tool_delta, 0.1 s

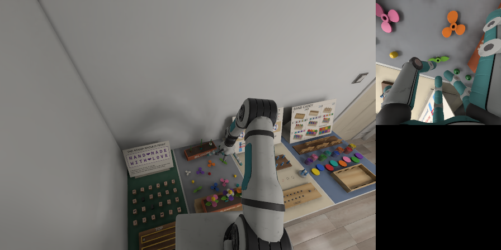R 260 935 585, 0 100 0, 32 0 95, 26, tips 0 -21 146, 112 -36 129, 12 17 147, -12 17 146, -111 -36 130. Base. Camera 1009, 0 73 69, 100 0 0

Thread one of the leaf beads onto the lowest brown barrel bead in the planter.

R500500515500500516501t500500500i500500500m500501500r500500500l498499498
